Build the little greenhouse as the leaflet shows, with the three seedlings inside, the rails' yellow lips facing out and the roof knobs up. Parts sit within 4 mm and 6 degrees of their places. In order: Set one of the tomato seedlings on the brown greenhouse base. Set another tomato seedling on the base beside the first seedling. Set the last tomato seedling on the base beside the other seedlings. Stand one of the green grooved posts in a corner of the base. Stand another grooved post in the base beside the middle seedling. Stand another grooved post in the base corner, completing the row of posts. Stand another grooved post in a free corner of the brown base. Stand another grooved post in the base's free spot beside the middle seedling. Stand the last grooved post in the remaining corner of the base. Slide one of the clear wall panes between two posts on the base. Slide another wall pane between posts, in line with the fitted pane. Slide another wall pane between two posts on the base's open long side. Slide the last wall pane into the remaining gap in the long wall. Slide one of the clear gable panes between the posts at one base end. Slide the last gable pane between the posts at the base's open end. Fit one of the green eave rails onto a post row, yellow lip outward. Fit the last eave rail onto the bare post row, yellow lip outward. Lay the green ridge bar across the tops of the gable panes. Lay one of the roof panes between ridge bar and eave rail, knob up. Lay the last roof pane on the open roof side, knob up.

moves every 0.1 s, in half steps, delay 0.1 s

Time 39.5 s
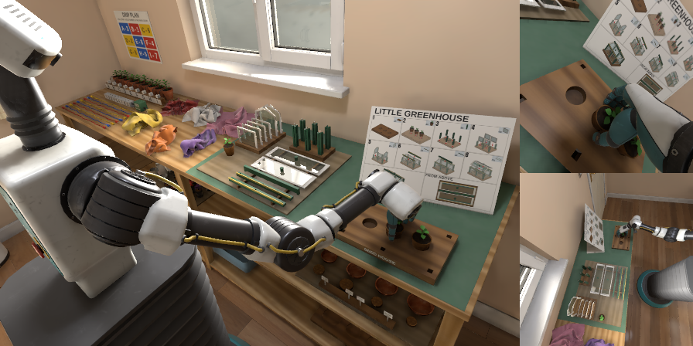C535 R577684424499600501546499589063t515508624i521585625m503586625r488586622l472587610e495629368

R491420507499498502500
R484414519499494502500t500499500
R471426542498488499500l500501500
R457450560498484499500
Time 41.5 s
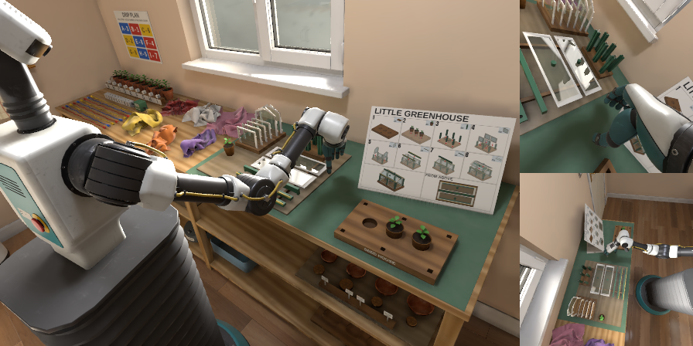C535 R530662496499600500514500599066t515506624i521587625m504587625r488588622l472590609e471627419

B513564564
B513562563
B512559560
B511554554
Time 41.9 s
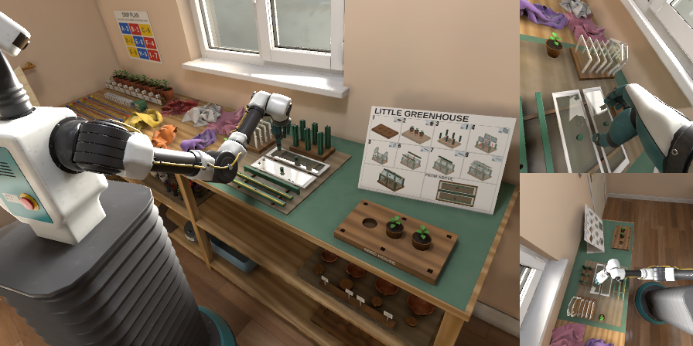C535 R492662535499600500497500600066t515506624i521587625m504587625r488588622l472590609e451627445

B510546546
B508536537
B506526527
B503514514
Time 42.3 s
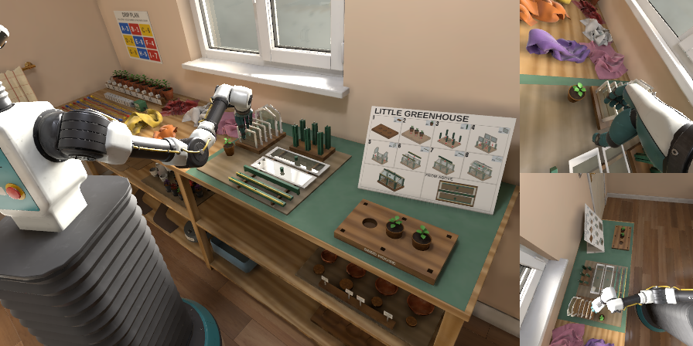C535 R456662562499600499484501599066t515506624i521587625m504587625r488588622l472590609e424627471

hold
hold
hold
hold
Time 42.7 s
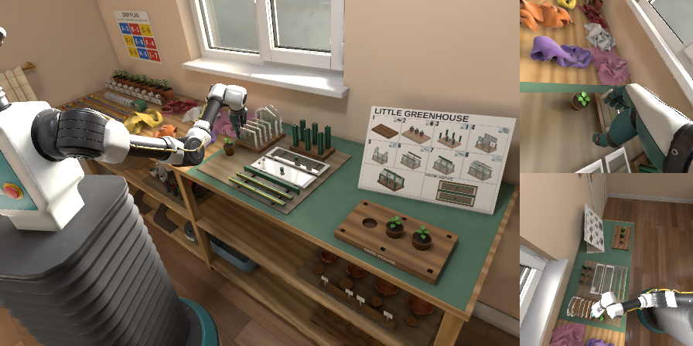C535 R455662563499600500483500599066t515506624i521587625m504587625r488588622l472590609e422627472

hold
hold
hold
hold
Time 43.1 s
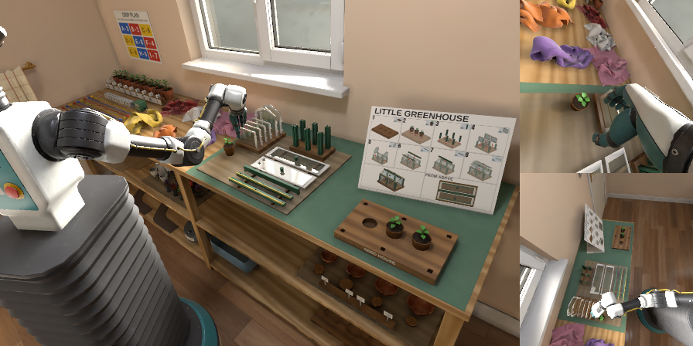C535 R454662564499600500483500599066t515506624i521587625m504587625r488588622l472590609e422627472

hold
hold
R479504509500496500500
R458512518500492500500
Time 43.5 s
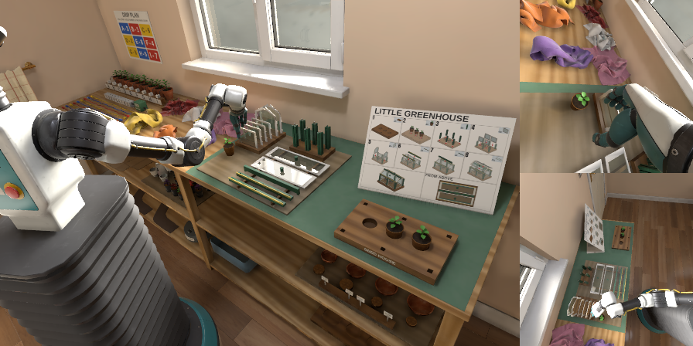C535 R454662564499600500482500598066t515506624i521587625m504587625r488588622l472590609e421627473

R444516527502488499500
R441518529500486497500
R446516525500488497500
R458512518502490499500
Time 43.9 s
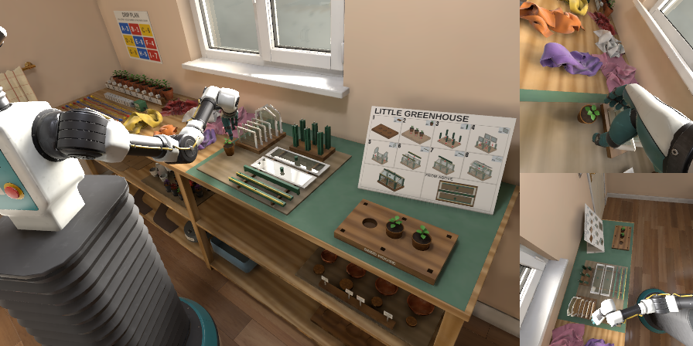C535 R442667570500600500473500596066t515506624i521587625m504587625r488588622l472590609e414626478

R476506509
hold
R497496500500500500500
hold
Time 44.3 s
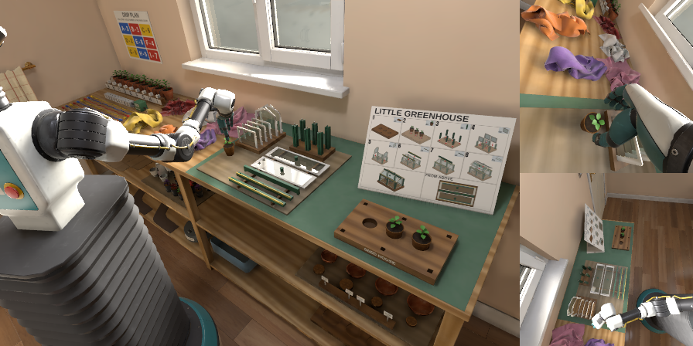C535 R440668572500600500471500596066t515506624i521587625m504587625r488588622l472590609e413626479

hold
R496518498
R496540498
R497554497
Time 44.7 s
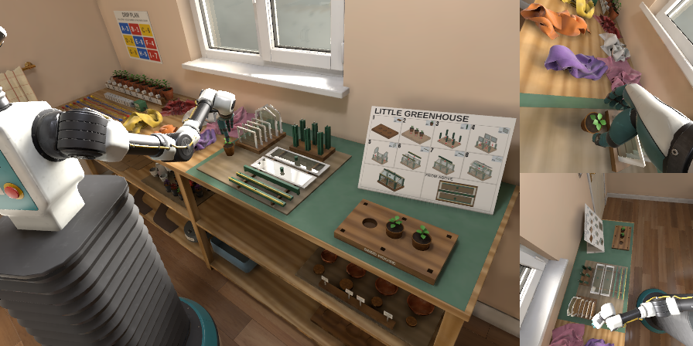C535 R439673572500600500471500596066t515506624i521587625m504587625r488588622l472590609e412626479

R499552498
R497544497
R497532497
R497516497
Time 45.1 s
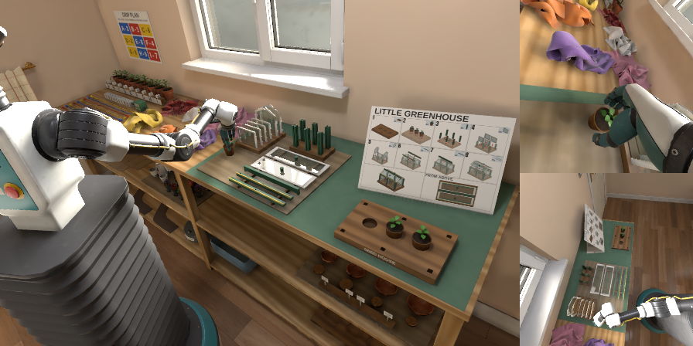C535 R439683572500600500471500596066t515506624i521587625m504587625r488588622l472590609e412626479

hold
hold
Rt500505500i500495500m500495500r500495500l500494500
hold
Ri500495500m500495500r500495500l500495500
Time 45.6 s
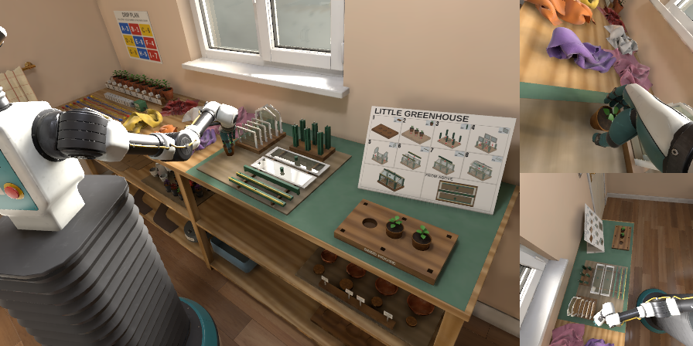C535 R439684572500600500471500596061t515509625i521584625m504585625r488585622l473586609e412626479

Rt500504500i500495500m500495500r500495500l500495500
Rt500504500i500495500m500495500r500495500l500494500
Rt500504500i500495500m500495500r500495500l500495500
Rt500504500i500495500m500495500r500495500l500495500
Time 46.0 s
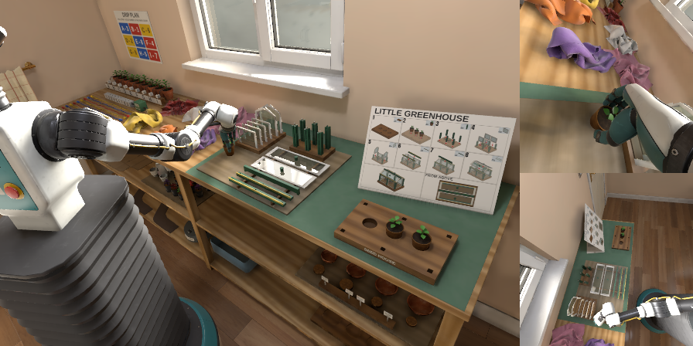C535 R439684572500600500471500596050t515514625i521578625m504579625r488579622l472579609e412626479

Rt500504500i500495500m500495500r500495500l500495500
Rt500499500i500495500m500495500r500494500l500495500
Rt500502500i500499500m500499500r500494500
Rt500507499i499499499
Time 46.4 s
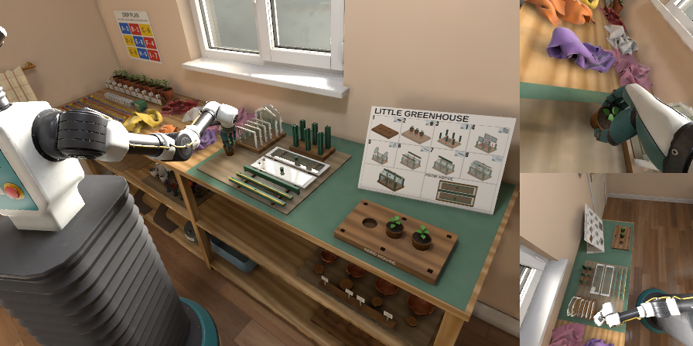C535 R439684572500600500471500596045t515514625i521573626m504574626r488572622l472573609e412626479

Rt501512498i499498499m500500499
Rt501510499m500498499
Ri500494500m500495499r500499500l500498500
Rt500507499
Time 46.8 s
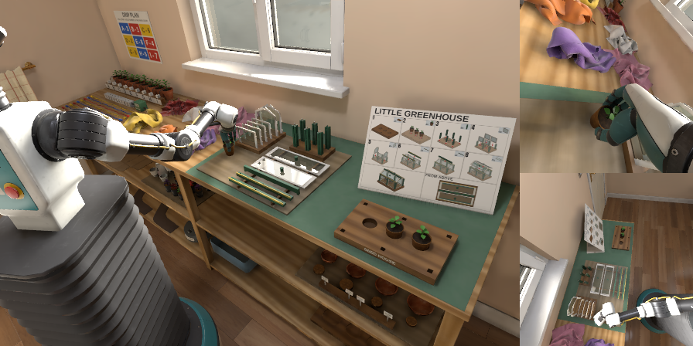C535 R439684572500600500471500596043t515517624i521575625m504576626r488569622l472572609e412626479

hold
Rt500508499
R497492500
R499482498
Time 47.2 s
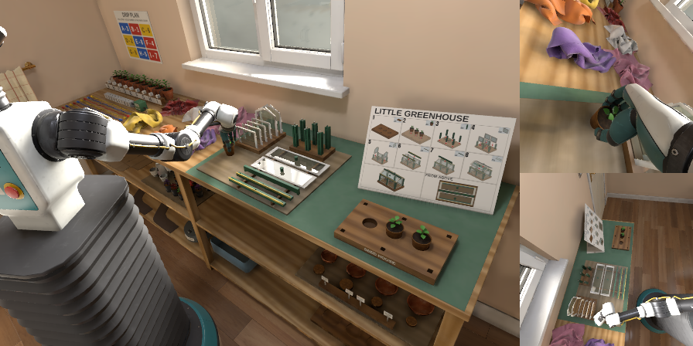C535 R439684572500600500471500596043t515516624i521573626m504575626r488568622l472570609e412626479

R499468496
R508460481500498500500
R518456465500494500500
R528460449500492500500
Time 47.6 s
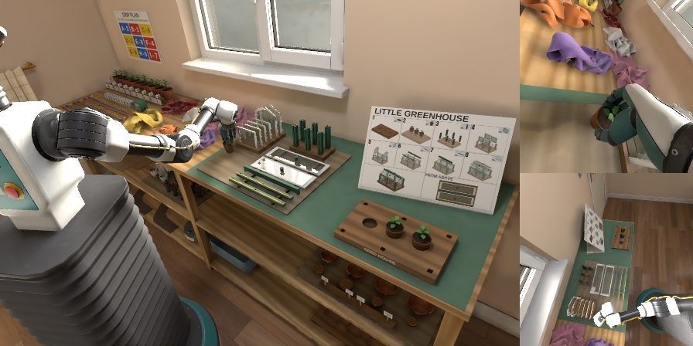C535 R440679570500600500470500595043t515516624i521573626m504575626r488568622l472570609e413627478

R533464442500490500500
R530472445500492500500
R521478460498494501500
R510486477498496501500
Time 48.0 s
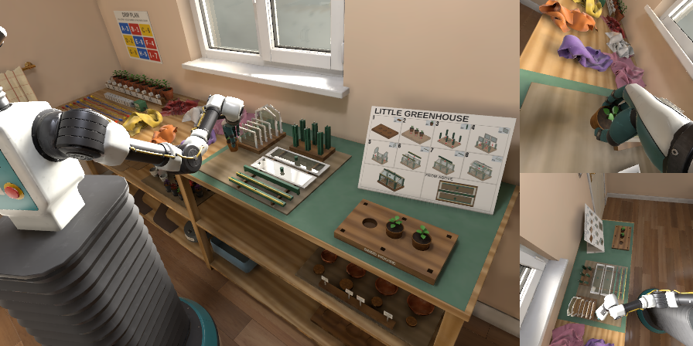C535 R448672558500600500464500593043t515516624i521573626m504575626r488568622l472570609e421633467

hold
hold
hold
B501497497
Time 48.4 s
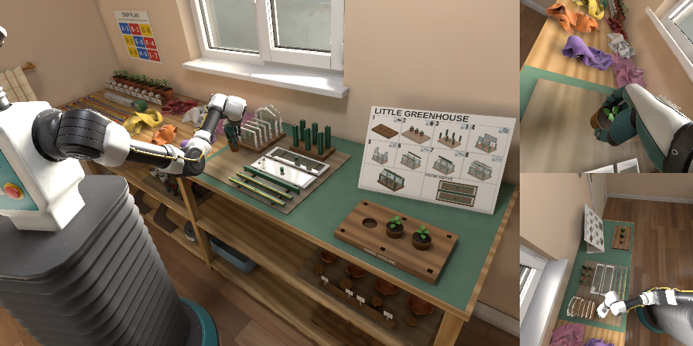C535 R448671557500600500463500593043t515516624i521573626m504575626r488568622l472570609e422633466

B503490487
R502496499 B507479472
B510467458
B512458447
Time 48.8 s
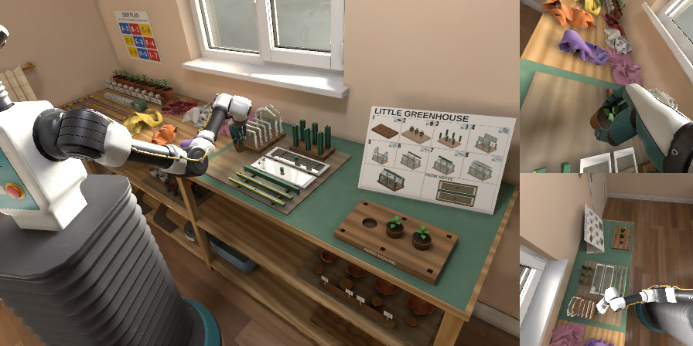C535 R458670553500600500467500594043t515516624i521573626m504575626r488568622l472570609e429633464

B513451438
B515446431
B515444429
Rt499509499 B515444429
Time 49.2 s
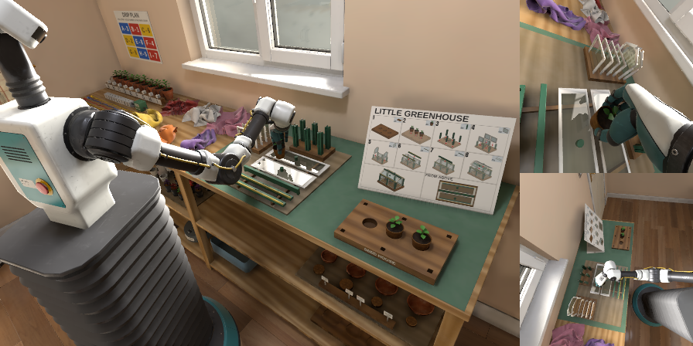C535 R509671526500600500487500599043t515516624i521573626m504575626r488568622l472570609e464633442

B514447432
B513452438
B511460449
B509469460
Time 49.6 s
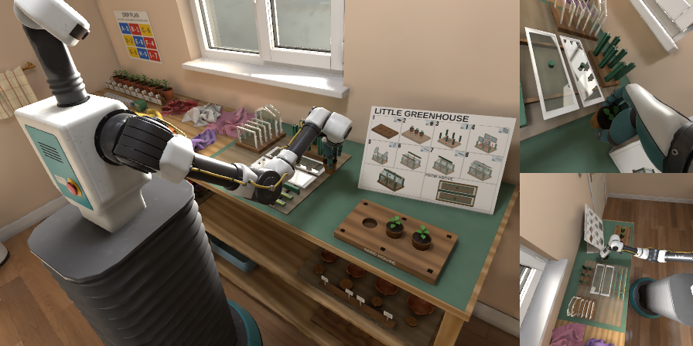C535 R549671491499600500507500600043t514516624i521573626m504575626r488568622l472570609e487633419

B506480474
B502491488
hold
hold
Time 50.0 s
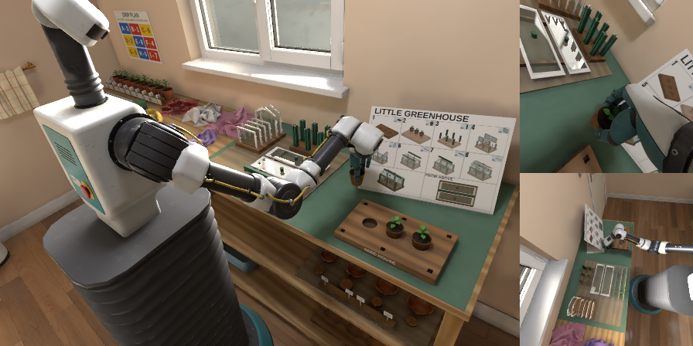C535 R560671478499600500514500599043t514516624i521573626m504575626r488568622l472570609e492633413

hold
hold
hold
Rt502509499
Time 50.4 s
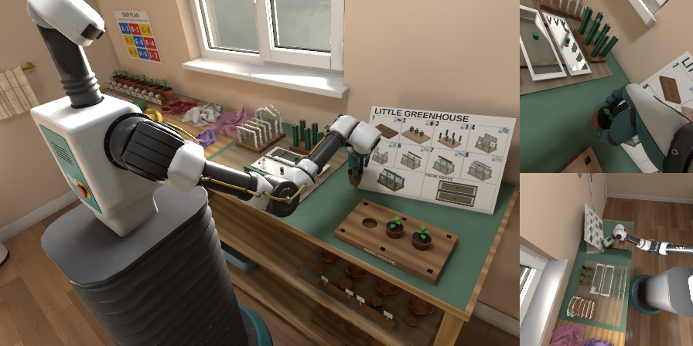C535 R560671478500600500514500599043t514516624i521573626m504575626r488568622l472570609e492633413

hold
hold
hold
hold
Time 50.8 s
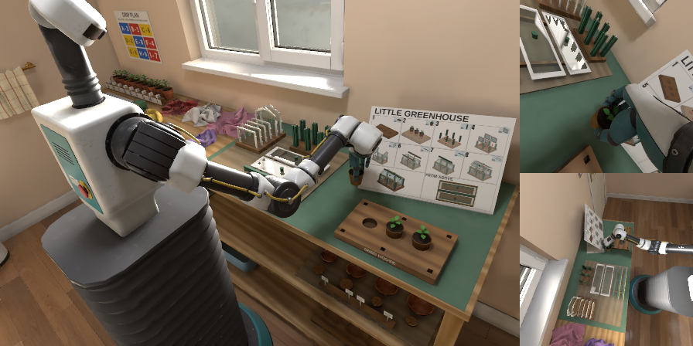C535 R560671478500600500514500599043t515516624i521573626m504575626r488568622l472570609e492633413

R500500474500496500500
R499504448500494500500
R500508425502492501500
R500508414501488503500
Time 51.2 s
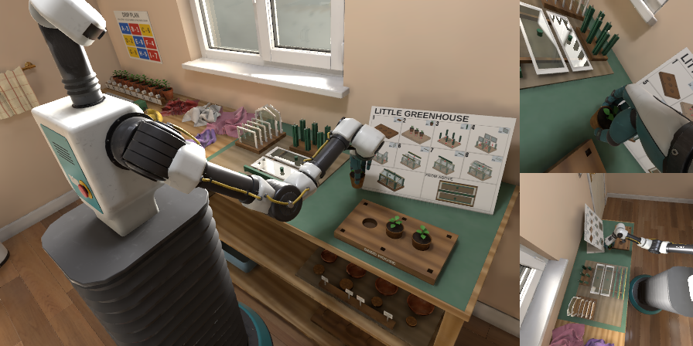C535 R560672471500600500511500599043t515516624i521573626m504575626r488568622l472570609e494635403

R500510403499488502500
R501512401499488502500
R500510408501488503500
R500508414501488503500
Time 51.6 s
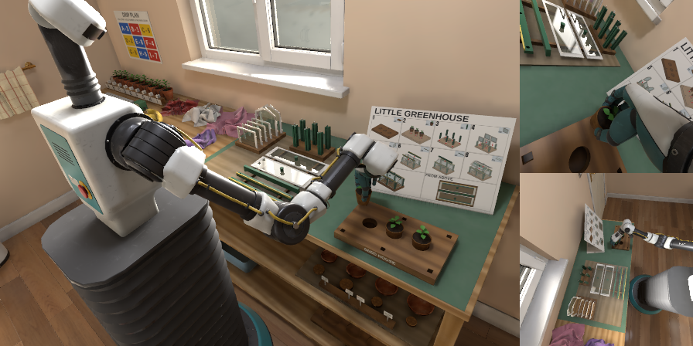C535 R561674453499600500503500600043t515516624i521573626m504575626r488568622l472570609e495635388

R498508428502490501500
R499504448500494500500t499509499i500495499
R499500470500496500500
hold
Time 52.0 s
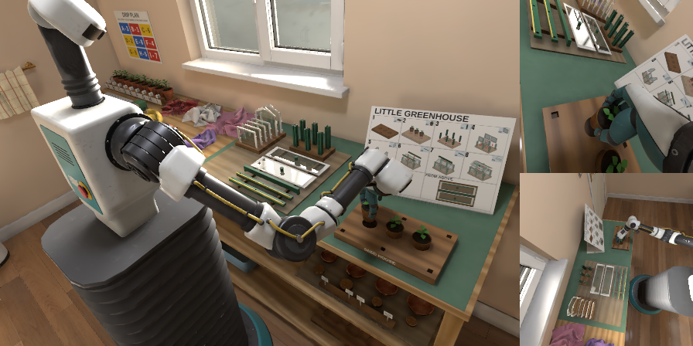C535 R561677438498600501496499600043t515516624i521573626m504575626r488568622l472570609e497631374

R496498499499500502500
hold
R497496501
hold
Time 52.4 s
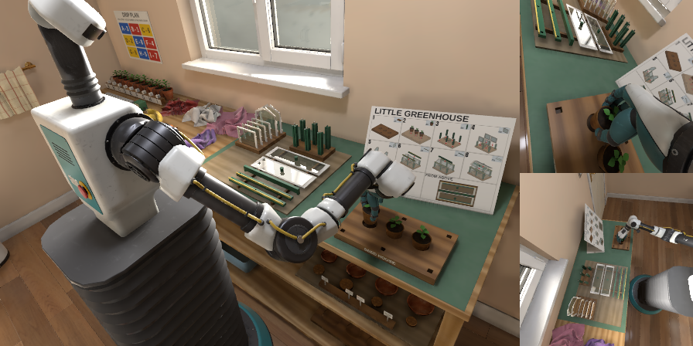C535 R561677437497600501495499600043t514516624i521573626m504575626r488568622l472570609e497631373

R497498501501500498500
R496502500t502509499
R496502500499500497500
R497500501
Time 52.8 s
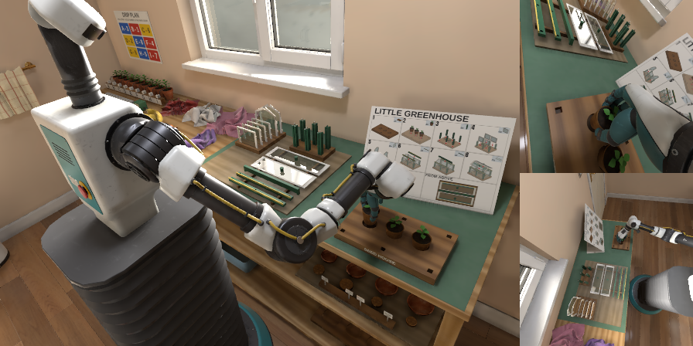C535 R561678437498600501495499600043t515516624i521573626m504575626r488568622l472570609e497631373

R497502501
R498504499
R498506499
R498508499
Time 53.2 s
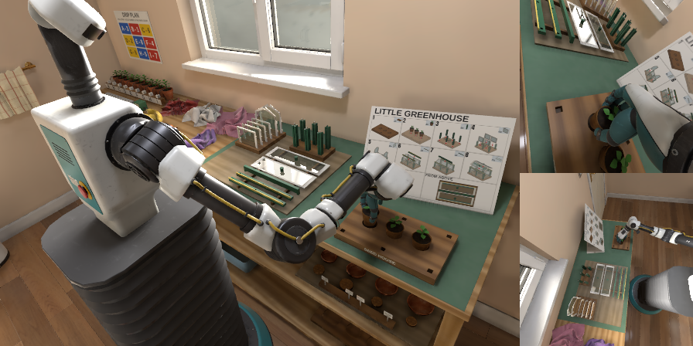C535 R561679437499600500495500600043t515516624i521573626m504575626r488568622l472570609e497632373

R498508499
R496506499
R496506500
R496508500
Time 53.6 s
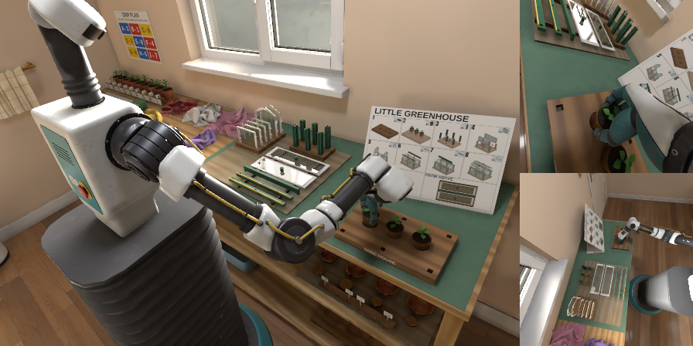C535 R561682437499600500495500600043t515516624i521573626m504575626r488568622l472570609e496632374

R497506501
R498506499
R498506499
R498506499
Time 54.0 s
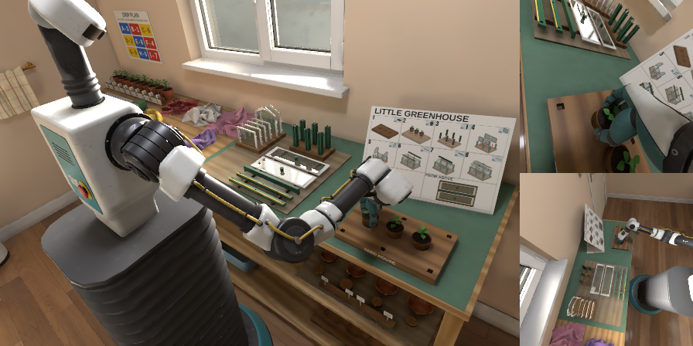C535 R561684437499600500495500600043t515516624i521573626m504575626r488568622l472570609e496633375

R497502501
Rt499509499m500497499
R498496499
hold
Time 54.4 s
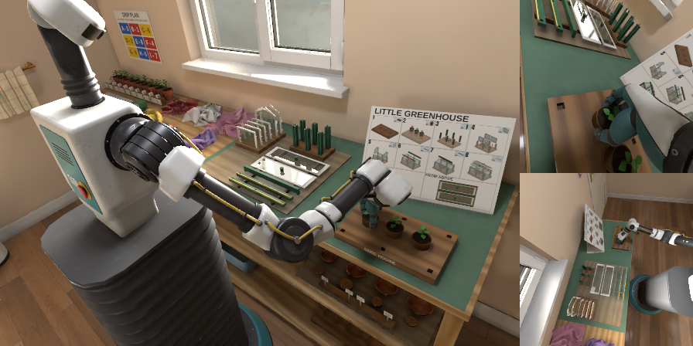C535 R561685437499600500495500600043t515516624i521573625m504575625r488568622l472570609e496633375

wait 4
Rt500505500i500497500m500498500
Rt500501500i500499500m500499500
Rt500498500i500502500m500502500r500502500l500502500
Rt500496500i500504500m500504500r500504500l500504500
Rt500493500i500510500m500508500r500511500l500512500
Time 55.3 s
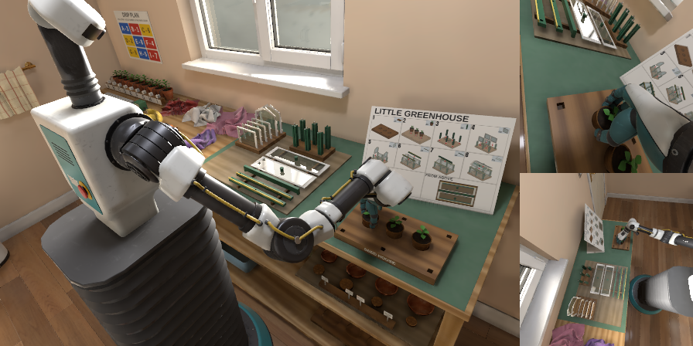C535 R561685437499600500495500600048t514514624i521575626m504577626r488570622l472572609e496633375

Rt500493500i500511500m500509500r500512500l500516500
Rt501496500i500507500m500506500r500512500
hold
hold
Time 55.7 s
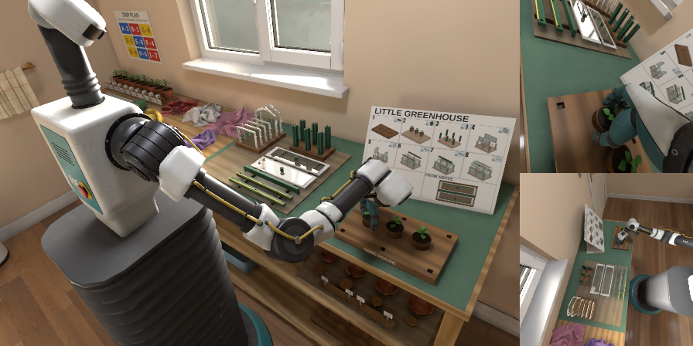C535 R561685437499600500495500600063t515508624i521585626m504585626r488584622l472588609e496633375

hold
R496486500t500501500
R496462500
R496440499
R498432499
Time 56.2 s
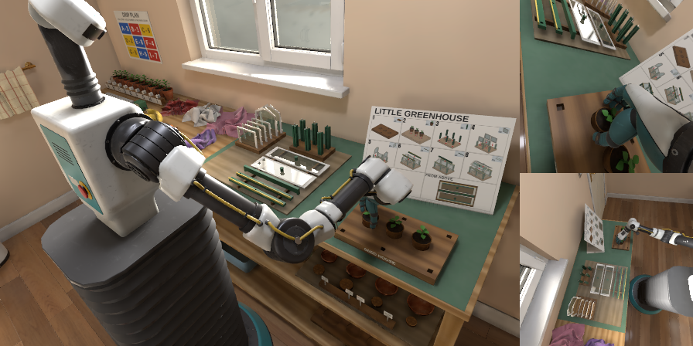C535 R561680437499600500495500600062t515508624i521585626m504585626r488585622l472588609e497631373

R498442499
R497466501
hold
hold
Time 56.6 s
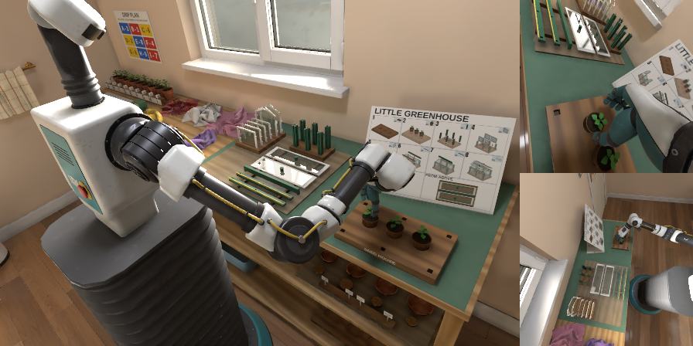C535 R561671437499600500495500600062t515508624i521585626m504585626r488585622l472588609e498629371

hold
Ri500501500
Rt500496500i500505500m500503500r500497499l500499500
Rt500489501i501510501m501509501r500477491l502486501
Rt500483499i502516499m501516500r501461473l505465492
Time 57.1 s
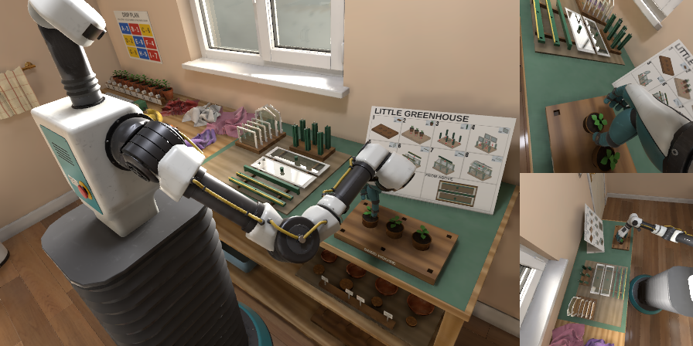C535 R561671437499600500495500600071t515504625i522591626m504589626r488577620l473584610e498629371

Rt500484498i502515498m502517499r502462452l507453466
Rr501481458l504468453
Rr500495476l501490462
Rr501499495l500502486
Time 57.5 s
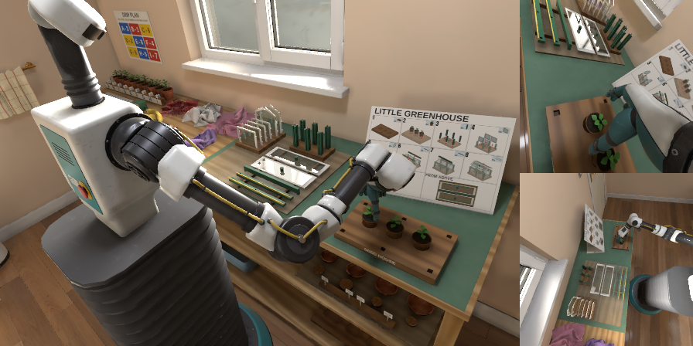C535 R561671437499600500495500600096t515488623i524606624m506605625r489541570l478538565e498629371

Rm500501500r501500498l501500497
Rr501500498l501500498
Rl500500498
Rr500500498
Rl500500499
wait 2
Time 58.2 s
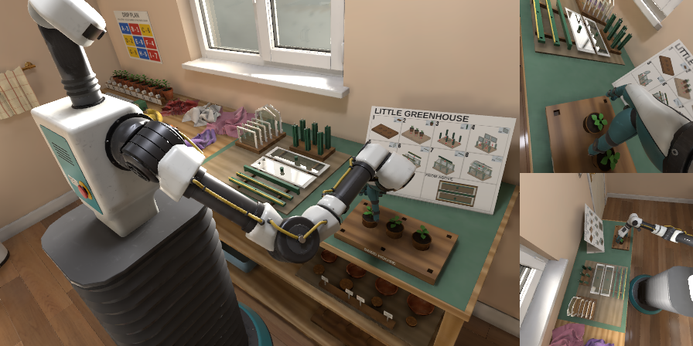C535 R561671437499600500495500600096t515488623i524606624m506606625r490540566l479539560e498629371

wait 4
R494468510501498496500t500511501i500492501m500494500
R489442528503494493500t500517501i500485501m500488500
R479446558507486488500t500515501i500486501m500488500
R470470587509482482500t500513500i500488500m500488500
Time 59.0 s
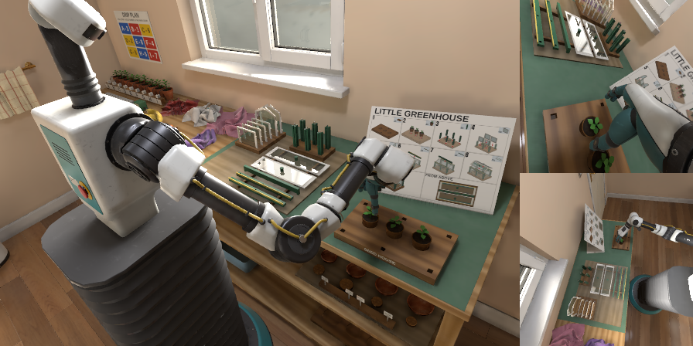C535 R561665439501600501493499600086t515498624i524597626m506600625r490540566l479539560e499628371

R465484604511478477500t500514500i500489500m500488500
R467492605510478476500t500513500i500489500m500488500
R467494605510478476500t500512500i500489500m500488500
R465494604511478477500t500509500i500488500m500488500
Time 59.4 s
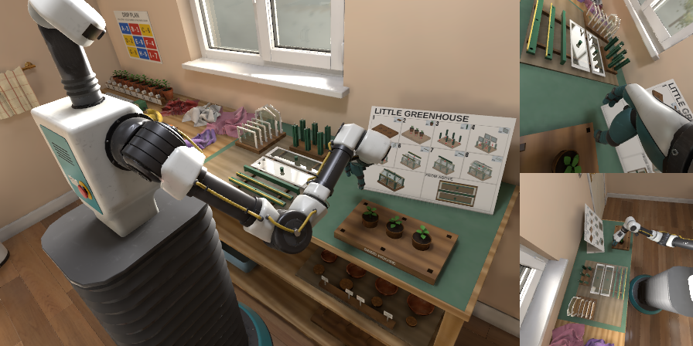C535 R554661463517598511476493597050t515516624i524580626m506582625r490540566l479539560e493637391

R466494603511478477500t500507500i500494500m500488500
R465494604511478477500t500502500i500495500m500495500
R465492604511478477500t500498500i500498500m501500500
R465494604510478476500t500504499i500495499m500499499r500500499l500500499
